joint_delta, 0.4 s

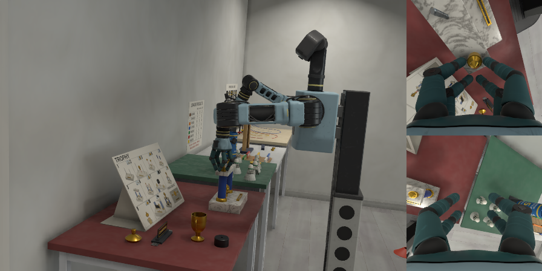R joints 49 77 -28 126 73 -99 107, 455 -346 364, 41 -11 -91, 33 -91 25, 48, tips 19 -32 131, 19 32 131, -19 33 131, -19 -33 131. L joints 85 17 -96 97 -95 83 -131, 421 -4 193, 0 0 -100, -86 52 0, 27, tips 20 22 130, 19 -21 131, -19 -9 131, -19 11 131. Torso joints 730. Base. Camera 57 1757 587, 25 -96 -14, -96 -26 6

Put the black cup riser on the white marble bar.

R500499500500500499500501t500500500i500500500m500500500r500500500 L499499500498500500499537t499518500i500481500m500470500r500529500 B500500500
